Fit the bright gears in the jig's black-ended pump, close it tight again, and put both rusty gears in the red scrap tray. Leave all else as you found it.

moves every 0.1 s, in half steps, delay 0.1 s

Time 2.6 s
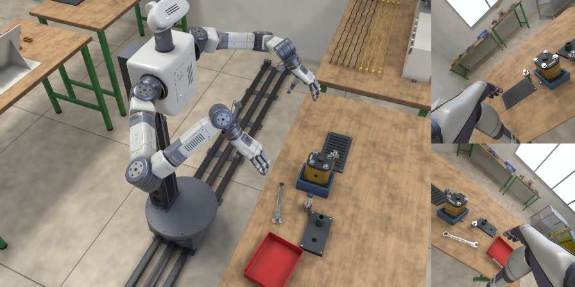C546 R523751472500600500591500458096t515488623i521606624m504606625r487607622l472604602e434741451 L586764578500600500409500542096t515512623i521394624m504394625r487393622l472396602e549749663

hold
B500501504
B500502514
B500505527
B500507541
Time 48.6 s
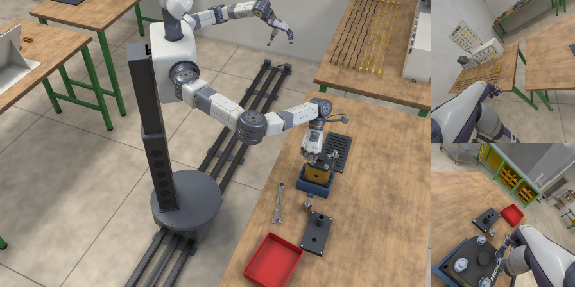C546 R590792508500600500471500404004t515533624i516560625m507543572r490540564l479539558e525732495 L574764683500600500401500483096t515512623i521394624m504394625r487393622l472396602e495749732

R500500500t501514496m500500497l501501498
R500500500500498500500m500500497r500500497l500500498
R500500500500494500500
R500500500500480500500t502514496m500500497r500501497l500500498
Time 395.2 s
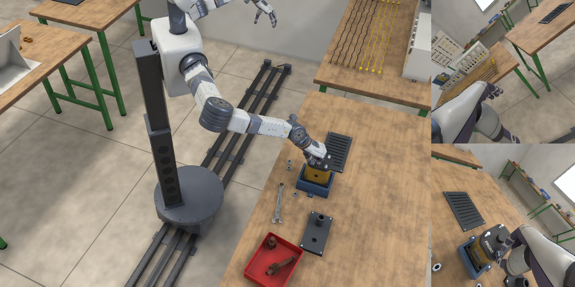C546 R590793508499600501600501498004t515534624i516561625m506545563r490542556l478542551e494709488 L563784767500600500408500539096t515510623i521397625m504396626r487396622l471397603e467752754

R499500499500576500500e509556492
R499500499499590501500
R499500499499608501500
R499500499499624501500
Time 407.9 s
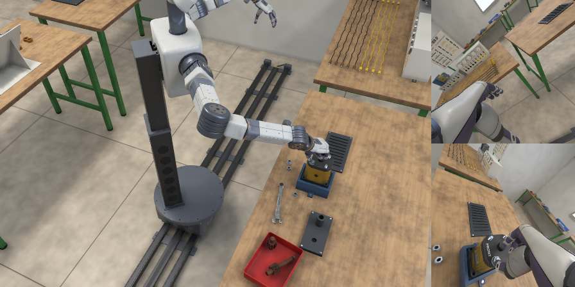C546 R592790509508600504590491543014t515527624i515569626m506543574r490540566l478540559e492714487 L563784767500600500408500539096t515510623i521397625m504396626r487396622l471397603e467752754

R500518500
R499520501i500500501
Ri500499500
hold
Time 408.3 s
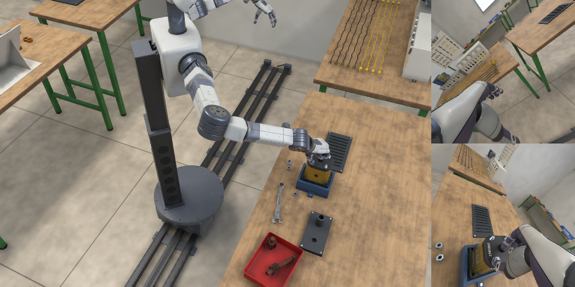C546 R592790510509599505587489548014t515527624i515568626m506543574r490540566l478540559e492717486 L563784767501600500408500539096t515510623i521397625m504396626r487396622l471397603e467752754

hold
Rt500501500
hold
Ri501499500
Rt501502500
Ri501498500
hold
Rt500502499
R497518500i500497500
R497506500
R496494498t501503499
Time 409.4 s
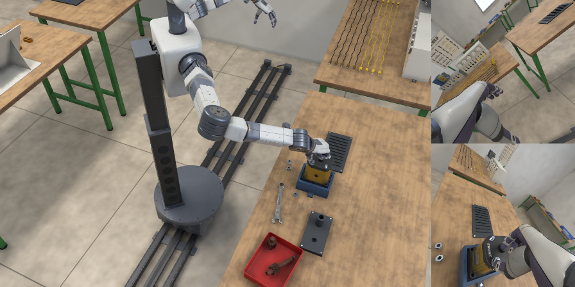C546 R592790510510599505587489548014t515527625i515567625m506544574r490540566l478540559e492717486 L563784767501600500408500539096t515510623i521397625m504396626r487396622l471397603e467752754

R492490491t501502500
R486490485t500500501i500501500
R485496487t500499501i500503501
R489500491i500504500
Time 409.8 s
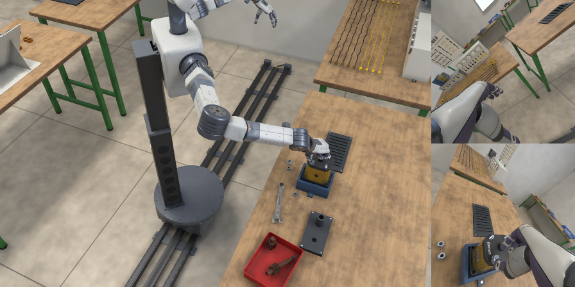C546 R591789508508600505587491548010t515529624i515565625m506543574r490540566l478540559e491715486 L563784767500600500408500539096t515510623i521397625m504396626r487396622l471397603e467752754

hold
hold
R501500499
hold
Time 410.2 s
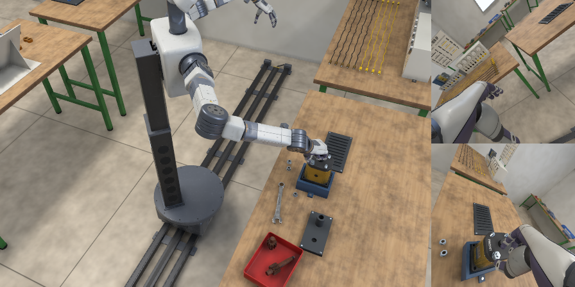C546 R590789507508600505587491548013t515528625i515569625m506544574r490540566l478540559e490715486 L563784767500600500408500539096t515510623i521397625m504396626r487396622l471397603e467752754

hold
hold
hold
hold
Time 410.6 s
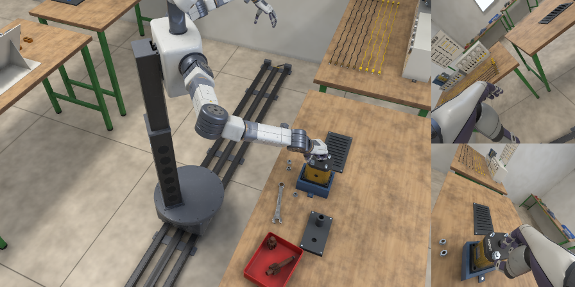C546 R589789507508600505587491548013t515528625i515569625m506544574r490540566l478540559e490715486 L563784767500600500408500539096t515510623i521397625m504396626r487396622l471397603e467752754

hold
hold
R501502501
hold
hold
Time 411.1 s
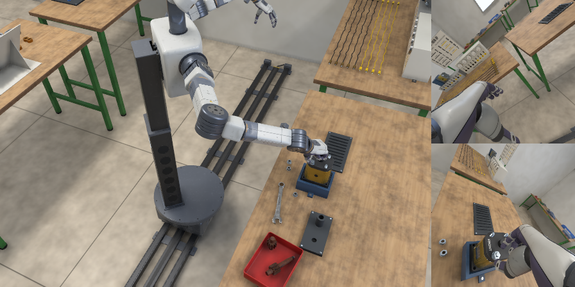C546 R590789507508600505587491548013t515528625i515569625m506544574r490540566l478540559e490715486 L563784767500600500408500539096t515510623i521397625m504396626r487396622l471397603e467752754

hold
hold
R500500500500480500500
R500500500500458500500
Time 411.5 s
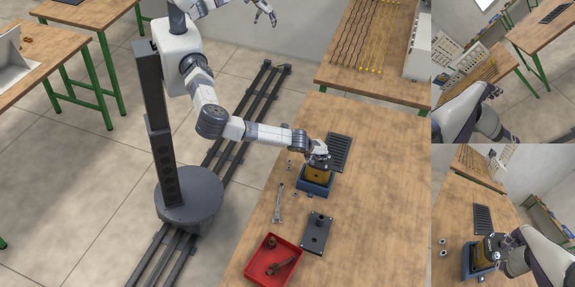C546 R590789507508600505587491548013t515528625i515569625m506544574r490540566l478540559e490715486 L563784767500600500408500539096t515510623i521397625m504396626r487396622l471397603e467752754

R501502501500438500500
R503506500499430501500
R503512503499446501500
R501518501500470500500
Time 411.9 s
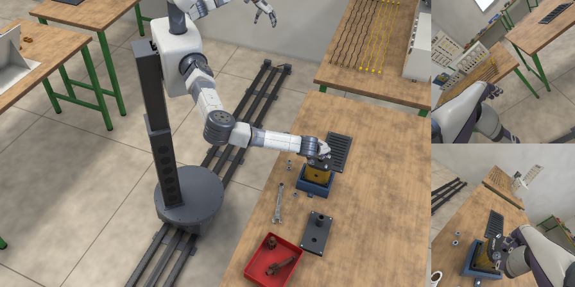C546 R590790507505600507560492580013t515528625i515569625m506544574r490540566l478540559e496722486 L563784767500600500408500539096t515510623i521397625m504396626r487396622l471397603e467752754

R499518501
R499514499
R500508500
hold
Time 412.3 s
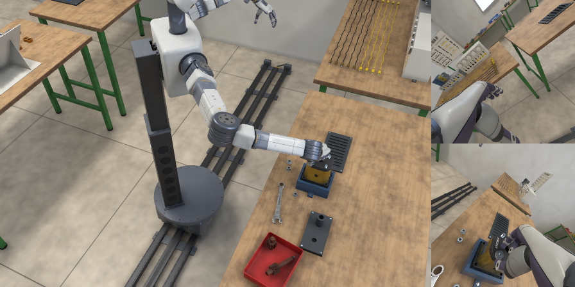C546 R590793508505600507553491584013t515528625i515569625m506544574r490540566l478540559e500726487 L563784767500600500408500539096t515510623i521397625m504396626r487396622l471397603e467752754

hold
hold
hold
Rt500506500i500498501
hold
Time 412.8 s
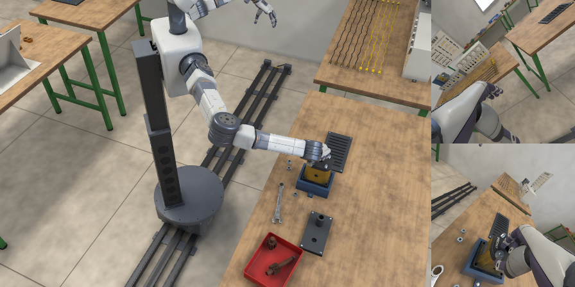C546 R590793508505600507554491584013t515528625i515569625m506544574r490540566l478540559e500726487 L563784767500600500408500539096t515510623i521397625m504396626r487396622l471397603e467752754

Rt500506500i500497500
Ri500494500
Rt499500500
Ri500495500
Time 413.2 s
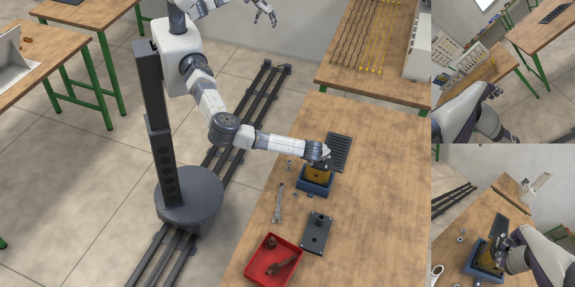C546 R590793507505600507554491584007t516533625i516566626m506544574r490540566l478540559e500726487 L563784767500600500408500539096t515510623i521397625m504396626r487396622l471397603e467752754

Ri501495499
Rt501514496i502487496m500500499r500500499l501500499
Rt503527490i504477490m500500497r500500497l501500497
Rt504535483i506469484
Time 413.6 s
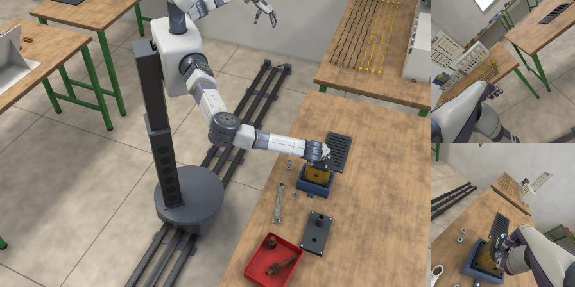C546 R590793508505600507554491584005t515532625i516562626m506544574r490540566l478540559e500726487 L563784767500600500408500539096t515510623i521397625m504396626r487396622l471397603e467752754

Rt504533484m500500497r500500497l500500497
Rm500500497r500500497
Rt505532485m500500497l500500498
Ri506469485m500500497r500500497l501501498
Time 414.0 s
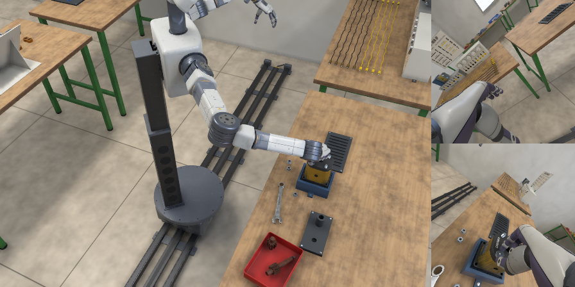C546 R590793508504600507554492584002t514535624i515560625m506544570r490540562l479540555e500726487 L563784767500600500408500539096t515510623i521397625m504396626r487396622l471397603e467752754

hold
Rm500500497r500501497l500501498
R500500500500504500500
R500500500500510500500m500500497l500501498
R500500500500522500500m500500497r499501499
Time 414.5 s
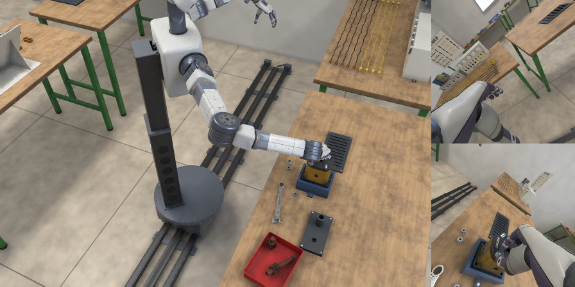C546 R590793508505600507554492584002t515535624i516560626m506544566r491541558l479541553e500726487 L563784767500600500408500539096t515510623i521397625m504396626r487396622l471397603e467752754

R500500500500534500500
R500500500500540500500
R500498500500540500500t507532485m500501499r500501499
R501500499500538500500
